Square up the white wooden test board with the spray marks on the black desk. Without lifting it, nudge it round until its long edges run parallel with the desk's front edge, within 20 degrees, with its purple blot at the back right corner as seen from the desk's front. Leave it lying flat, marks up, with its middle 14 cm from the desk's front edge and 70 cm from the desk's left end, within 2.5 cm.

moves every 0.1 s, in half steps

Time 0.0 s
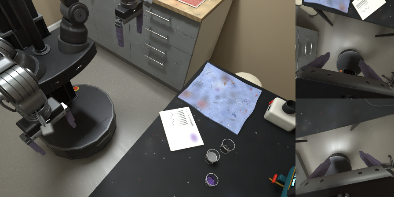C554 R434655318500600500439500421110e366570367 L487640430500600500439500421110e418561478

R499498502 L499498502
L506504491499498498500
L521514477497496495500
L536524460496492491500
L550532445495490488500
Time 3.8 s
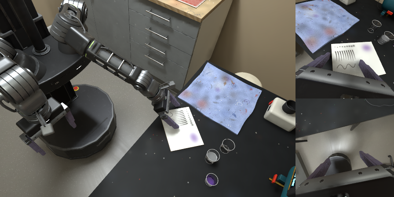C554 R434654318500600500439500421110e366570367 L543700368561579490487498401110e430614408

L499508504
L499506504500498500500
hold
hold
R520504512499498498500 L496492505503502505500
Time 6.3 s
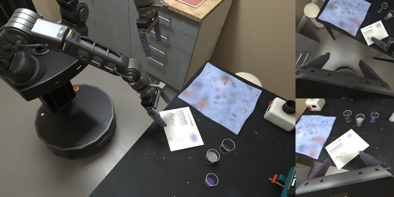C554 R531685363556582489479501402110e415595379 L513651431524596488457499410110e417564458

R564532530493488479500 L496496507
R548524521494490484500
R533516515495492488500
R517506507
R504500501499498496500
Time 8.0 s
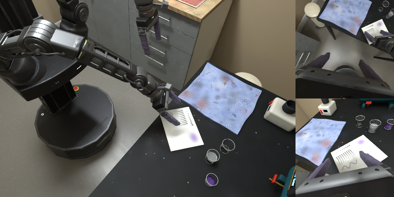C554 R543694368566574490488498401110e422604382 L513651432523597489457500410110e417564458

R497538497
R496534499
R496526499
R498516499
R498508501
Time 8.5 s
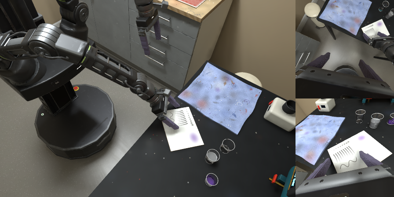C554 R543700368567574490488497401110e424608382 L513651432523597489457500410110e417564458

hold
hold
R496506493501506502500
R493504481501512502500
R487504465502520501500
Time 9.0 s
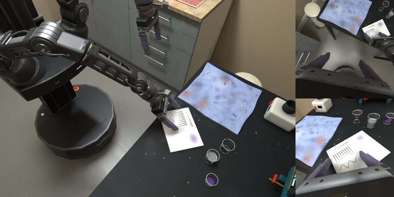C554 R542700365566574485482497402110e424608384 L513651432523597489457500410110e417564458

R484504452502526501500
R482504445502532501500
R480504436502538501500
R477504432502540501500
R477504432502538501500
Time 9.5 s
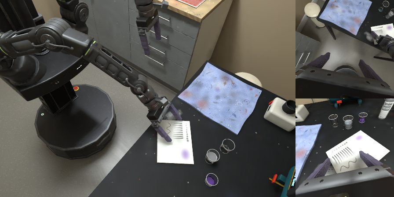C554 R538700349558574466452498412110e426609392 L513651432523597489457500410110e417564458

R475504431500538500500
R473504431500540500500
R473504432500540500500
R471504432500538500500
R471504432500538500500
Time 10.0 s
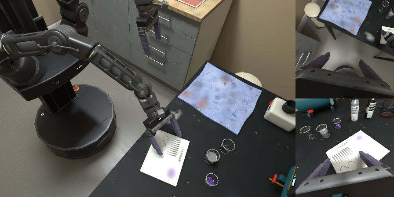C554 R532700331543574448425497434110e429616395 L513651432523597489457500410110e417564458

R470504434502538501500
R472504443502532499500
R475504454501526498500
R480504468500520500500
R484504475500514500500
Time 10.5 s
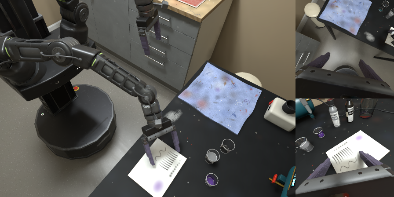C554 R526700319529574439411497454110e431625390 L513651432523597489457500410110e417564458

R491504487500508500500
hold
hold
R494490498
R490476497
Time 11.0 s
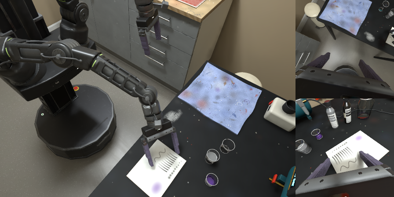C554 R525699318527574439410497456110e431626390 L513651432523597489457500410110e417564458

R487454501
R481438503
R469426506
R459426505
R453432506
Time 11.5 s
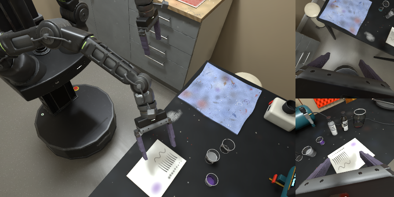C554 R518682319528574439410498456110e426609394 L513651432523597489457500410110e417564458

R448444507
R452458508
R461470506
R479484502
R492494500
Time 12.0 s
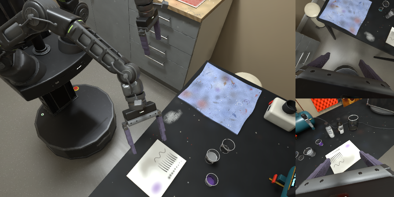C554 R509673320528574439410498456110e419595399 L513651432523597489457500410110e417564458

hold
hold
hold
hold
hold
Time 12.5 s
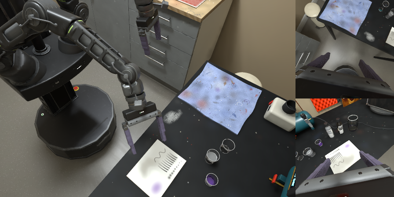C554 R509674320527574439410497456110e419595399 L513651432523597489457500410110e417564458

hold
hold
hold
hold
hold
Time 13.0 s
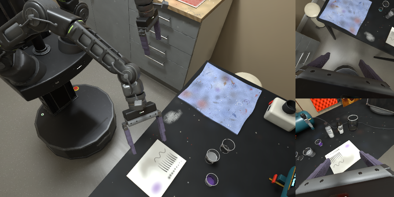C554 R509674320527574439410497456110e419595399 L513651432523597489457500410110e417564458

done
